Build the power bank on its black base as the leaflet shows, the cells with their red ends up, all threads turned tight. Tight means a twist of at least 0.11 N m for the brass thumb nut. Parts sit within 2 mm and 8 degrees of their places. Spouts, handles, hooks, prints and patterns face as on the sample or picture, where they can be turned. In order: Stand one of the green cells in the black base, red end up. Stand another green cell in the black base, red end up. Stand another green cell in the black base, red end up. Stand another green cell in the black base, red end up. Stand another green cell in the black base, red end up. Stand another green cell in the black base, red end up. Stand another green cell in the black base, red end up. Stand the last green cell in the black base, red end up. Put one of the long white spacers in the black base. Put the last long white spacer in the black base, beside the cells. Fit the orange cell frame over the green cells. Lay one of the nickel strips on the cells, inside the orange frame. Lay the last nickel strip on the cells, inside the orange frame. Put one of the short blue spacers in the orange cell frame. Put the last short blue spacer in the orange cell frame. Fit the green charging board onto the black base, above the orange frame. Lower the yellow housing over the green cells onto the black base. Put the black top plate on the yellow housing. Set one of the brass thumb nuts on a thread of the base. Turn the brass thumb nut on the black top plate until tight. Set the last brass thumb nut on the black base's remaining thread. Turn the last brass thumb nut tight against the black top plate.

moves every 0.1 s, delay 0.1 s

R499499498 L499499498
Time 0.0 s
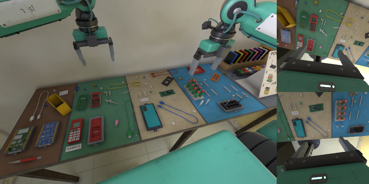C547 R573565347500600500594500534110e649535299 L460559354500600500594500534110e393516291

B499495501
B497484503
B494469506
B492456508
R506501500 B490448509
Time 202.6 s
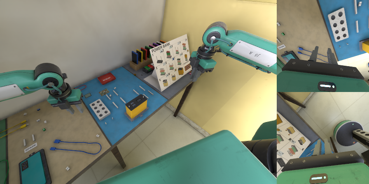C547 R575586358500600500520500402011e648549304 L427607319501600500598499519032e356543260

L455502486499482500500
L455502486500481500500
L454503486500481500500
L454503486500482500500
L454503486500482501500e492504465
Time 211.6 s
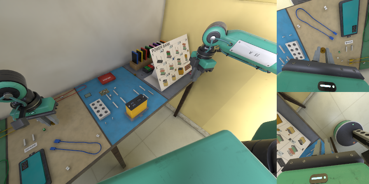C547 R575586358500600500520500402011e648549304 L416601303500600500405500467018e348540241

L554493509501487500500e526488553
L554493509501487499500e531486551
L554493509500487499500e533487549
L553494509500488499500e537489547
L551495509500489500500
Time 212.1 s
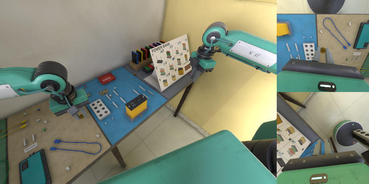C547 R575586358500600500520500402011e648549304 L445598309499600500416499446018e363533268

L545497508500490500500
L530505505501493499500
L513511501501496499500
L502509499
hold
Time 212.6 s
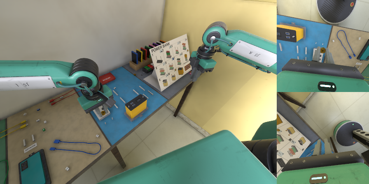C547 R574586358500600500520500402011e648549304 L464599313500600500425500434018e377531284

hold
hold
hold
hold
L498499498
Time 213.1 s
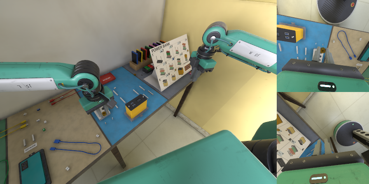C547 R574586358500600500520500402011e648549304 L465600313500600500425500434018e377532285

hold
hold
hold
B501497500
B505488500
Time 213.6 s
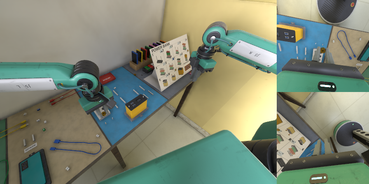C547 R574586358500600500520500402011e648549304 L464600313500600500425500434018e377532285

B510476500
B515464500
B518454500
B521447499
B523443499
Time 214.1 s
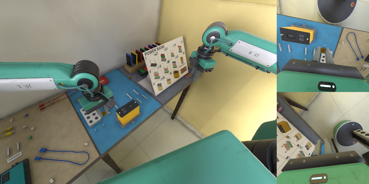C547 R575586358500600500520500402011e646549302 L464600313500600500425500434018e375532283

L500499498 B524443500
B522445500
B520450500
B517458500
B513468500
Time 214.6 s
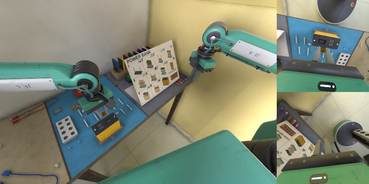C547 R574586357500600500520500402011e646549301 L464600312500600500425500434018e375532282

B508480500
hold
hold
hold
hold
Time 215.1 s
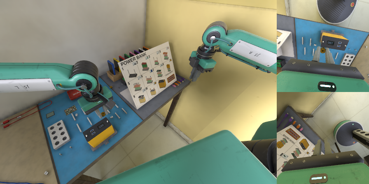C547 R574586357500600500520500402011e648549304 L464600312500600500425500434018e377532284

hold
hold
hold
hold
L499492498
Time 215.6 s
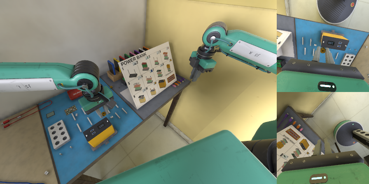C547 R574586358500600500520500402011e648549304 L464600313500600500425500434018e377532285

R500499499 L501488498
L504496495
L506509491
L503514493
L500511497
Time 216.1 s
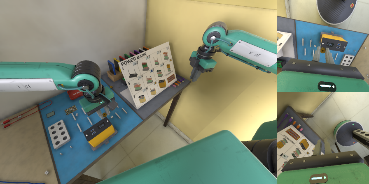C547 R575586358500600500520500402011e648549304 L466600311500600500425500434018e378531285

L499505499
hold
L500500498
hold
hold
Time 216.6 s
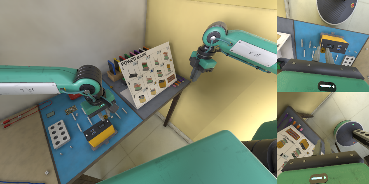C547 R575586358500600500520500402011e648549304 L466603310500600500425500434018e378533286

L500502499
L501506499
L500511499
L500514499
L500513499
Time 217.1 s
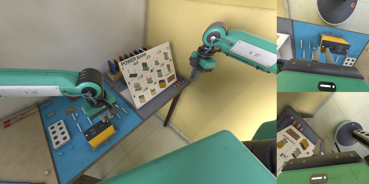C547 R575586358500600500520500402011e648549304 L466606310500600500425500434018e378534287

L499509499
L499506498
L499505498
hold
L500500499
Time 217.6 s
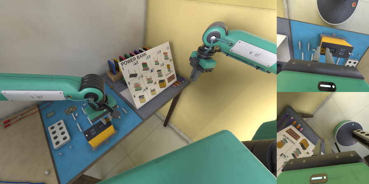C547 R575586358500600500520500402011e648549304 L466611310500600500425500434018e379538288

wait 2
L500500499500509500500
L499500499500519500500
L499501499500534500500e499502500
L499501499500547500500
L499500499500554500500
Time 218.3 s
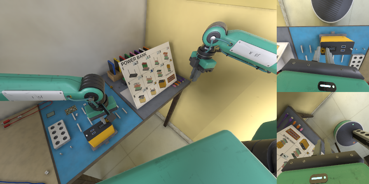C547 R575586358500600500520500402011e648549304 L466611310500600500410500457018e379538288

L499500499500555500500
L499500499500555500500e499503500
L499500499500555500500
L499500499500555500500
L499500499500555500500e501504501
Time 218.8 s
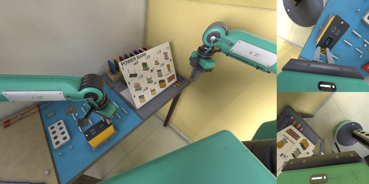C547 R575586358500600500520500402011e648549304 L466611310500600500415500553018e378540288

L500500499500555500500
L500500499500555500500
L499500499500555500500e499503500
L499500499500554500500
L499500499500554500500
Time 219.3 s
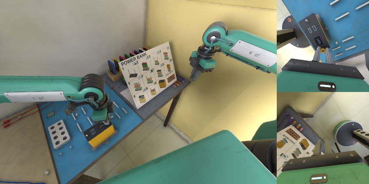C547 R575586358500600500520500402011e648549304 L466611311500600500501500600018e378542288

L499500499500555500500e499502500
L500500499500555500500
L500500499500555500500
L500500499500555499500
L500500499500555499500e500502500
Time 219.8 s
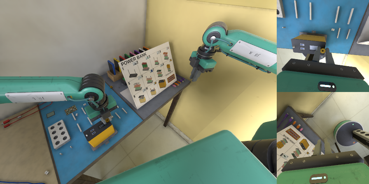C547 R575586358500600500520500402011e648549304 L466611311499600500585501552018e378543288

L500500499500554500500
L500500499500554500500
L500500499500555500500
L500500499501555500500e499502500
L500500499501555500500
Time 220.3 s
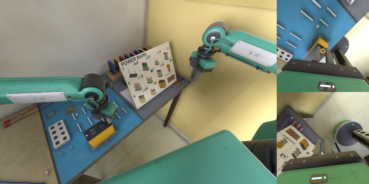C547 R575586358500600500520500402011e648549304 L466611311500600500589500455018e378545288

L499500499500551500500
L499500499500532500500
hold
L499500499500502500500
hold
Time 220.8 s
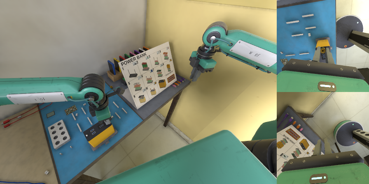C547 R575586358500600500520500402011e648549304 L466611311500600500540500409018e377545288

hold
L499500499500500500510
L499500499500500500509
hold
hold
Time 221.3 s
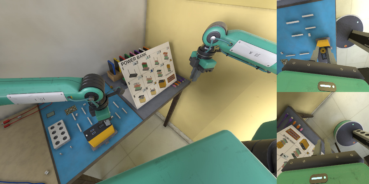C547 R574586358500600500520500402011e648549304 L466611311500600500540500408027e377545288

L500499498500497500500
L500499498500485500500
L500499499500471500500e500495500
L499499499500459500500
L499499499500450500500
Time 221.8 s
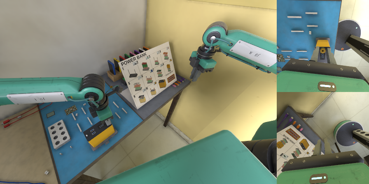C547 R575586358500600500520500402011e648549304 L466611311500600499559500419027e378545288

L499500499500447500500
L499500499500446500500
L499499499500446500500e501497500
L499499499500446500500
L499499499500446500500
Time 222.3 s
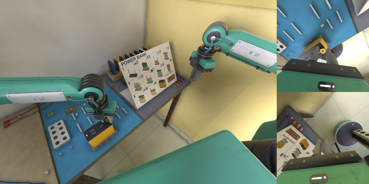C547 R575586358500600500520500402011e648549304 L466611311500600500600500502027e378544288

L499499498500445500500
L500499498500445500500e500496500
L500499499500446500500
L500499499500446500500
L499500498500446500500
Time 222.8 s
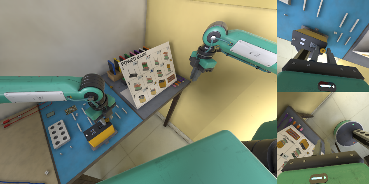C547 R575586358500600500520500402011e648549304 L466611311500600500551500586027e378542288

L499500498500446500500e501497500
L499500499500446500500
L500499499500446500500
L500499498500446500500
L500499498500446500500e503495501
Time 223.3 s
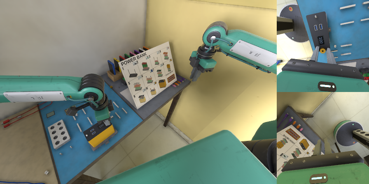C547 R575586358500600500520500402011e648549304 L466611311500600500455500589027e378541288

L499499499500446501500
L500499499500445500500
L500500499500445500500
L500500499500446500500
L500499499500446500500e503495501
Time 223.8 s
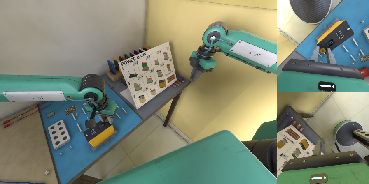C547 R575586358500600500520500402011e648549304 L466611310500600500400500509027e378540288

L500499498500446500500
L499499498500446500500
L499499499500446500500
L499499500500449500500e501495500
L500499499500468500500
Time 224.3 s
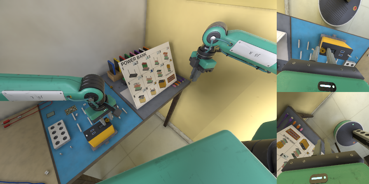C547 R575586358500600500520500402011e648549304 L466611310500600500439500421027e378538288

hold
hold
L499500499500500500500
hold
L499500499500500500473
hold
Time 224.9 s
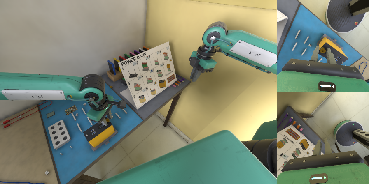C547 R575586358500600500520500402011e648549304 L466611311500600500464500407026e379537288

L500499499
hold
L500499499500502500500
L500499499500514500500
L500499499500529500500
L499499498500542500500
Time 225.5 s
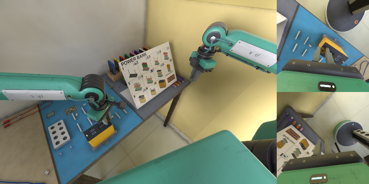C547 R575586358500600500520500402011e648549304 L467611311500600500456500410018e379537288

L499499498500550500500e499503500
L499499498500553500500
L499499498500554500500
L499499498500554500500e499503500
L499499499500554500500
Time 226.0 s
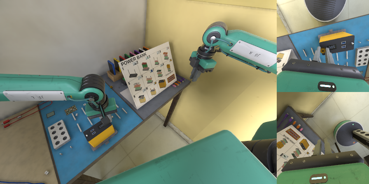C547 R575586358500600500520500402011e648549304 L466611310500600500402500478018e378539288

L499499499500554500500
L499499499500554499500e500503500
L499499499500554499500
L499499499500554500500
L499499499500554500500
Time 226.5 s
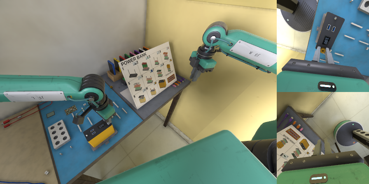C547 R574586358500600500520500402011e648549304 L466611310500600499429500571018e378540288

L499499499500554499500e498502499
L499499499500554499500
L499499499500555500500
L499499499500555500500
L499499499500554500500e499502500
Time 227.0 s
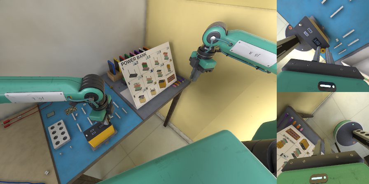C547 R575586358500600500520500402011e648549304 L466611311500600500522500598018e378542288

L499499499500554500500
L500499499500554500500
L500499499500554500500e501501501
L500499499500554500500
L500499499500554500500
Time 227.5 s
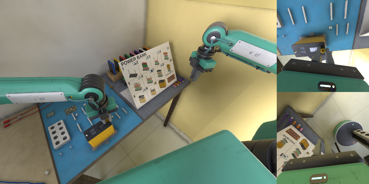C547 R575586358500600500520500402011e648549304 L466611311500600500594500534018e378543288

L500499499500554500500
L500498499500554499500e500502500
L500498499500554499500
L500499499500554500500
L500499499501551500500e499501500
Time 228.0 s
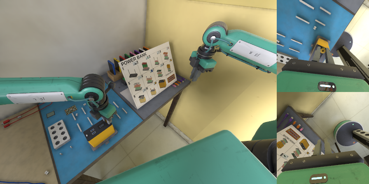C547 R575586358500600500520500402011e648549304 L466611311500600499579500439018e378545288

L500498499500532499500
L499498499500512499500
hold
hold
hold
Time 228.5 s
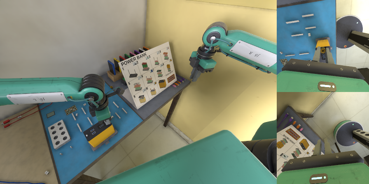C547 R575586358500600500520500402011e648549304 L466611311500600500541499409018e377545288

hold
hold
L500498498
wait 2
L500498499
hold
L500498499500500500510
L500498499500500500509
hold
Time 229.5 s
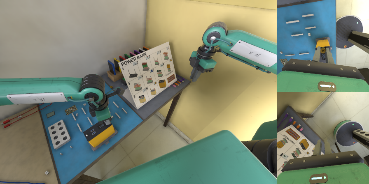C547 R575586358500600500520500402011e648549304 L467611311500600500541500409025e378545288

hold
L499500499500495500500
L499500499500487500500
L499500498500474500500
L499500498500459500500e501497500
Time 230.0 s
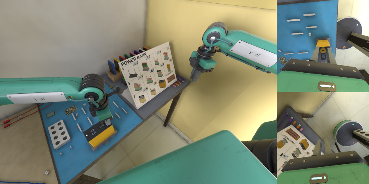C547 R575586358500600500520500402011e648549304 L467611311500600500549500413027e378545288

L499499499500449500500
L499499499500445500500
L499499499500444500500
L499499499500445500500e501496500
L499499499500445500500
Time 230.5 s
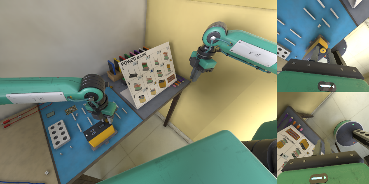C547 R575586358500600500520500402011e648549304 L466611311500600500599500485027e377544288

L500499499500445500500
L500499498500444500500
L499500498500444500500
L499500498500445500500e500498500
L499499499500445500500
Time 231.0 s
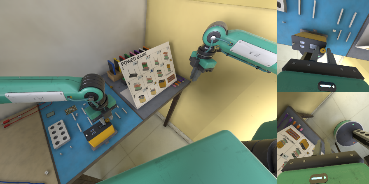C547 R575586358500600500520500402011e648549304 L466611311500600500564500577027e378543288

L500499499500445500500
L500500498500444500500e501496500
L500499498500444500500
L499499499500445500500
L499499499500445500500
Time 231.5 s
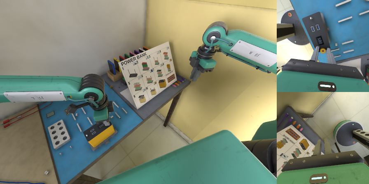C547 R575586358500600500520500402011e648549304 L466611310500600499467501595027e378541288

L499499498500445500500e501496500
L500499498500445500500
L501499499500444500500
L500500499500444501500
L499499499500445501500e502495501
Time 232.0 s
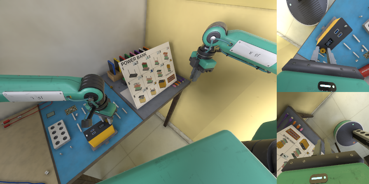C547 R575586358500600500520500402011e648549304 L466611310500600500402500521027e378540288

L500499499500445500500
L500499499500445500500
L500500499500445500500e500497500
L499499499500444500500
L500499499500457500500
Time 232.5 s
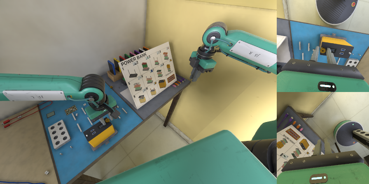C547 R575586358500600500520500402011e648549304 L467611310500600500431500427027e379538288

L500499499500479500500
hold
hold
L499499499500500500500
hold
L500500499500500500473
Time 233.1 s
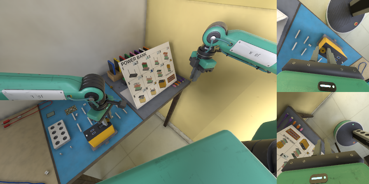C547 R575586358500600500520500402011e648549304 L467611311500600499465499406027e379537288

L500500498
hold
hold
L499500499500508500500
L499500499500522500500e499501500
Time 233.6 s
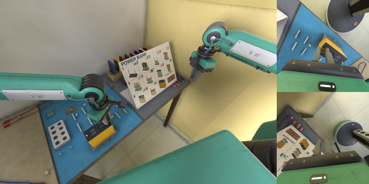C547 R575586358500600500520500402011e648549304 L467611310500600499465499406018e379537288

L499500498500536500500
L499500498501546500500
L499499498500552499500e500504500
L499499498500554500500
L499499499500554500500
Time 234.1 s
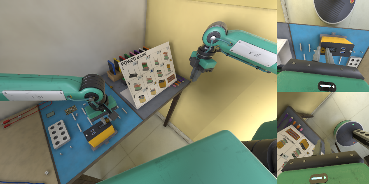C547 R575586358500600500520500402011e648549304 L466611310500600499414500450018e379538288

L499499499500554500500e498504500
L499499499500554499500
L499499498500554499500e498502499
L499499498500554499500
L499499499501555500500
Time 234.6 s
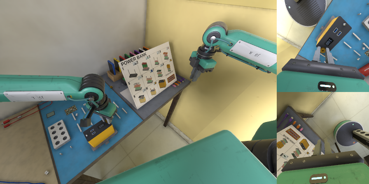C547 R575586358500600500520500402011e648549304 L466611310500600499411500546018e378540288

L499499499500555500500
L499499499500554500500e499502500
L499499499500554500500
L499499499500554500500
L499499499500554499500e498503499
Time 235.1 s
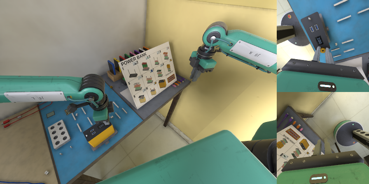C547 R575586358500600500520500402011e648549304 L466611310499600500491500600018e378541288

L500499499500554499500
L500499499500555500500
L500499499500555500500
L500499499500554500500e501501501
L500499499500554500500
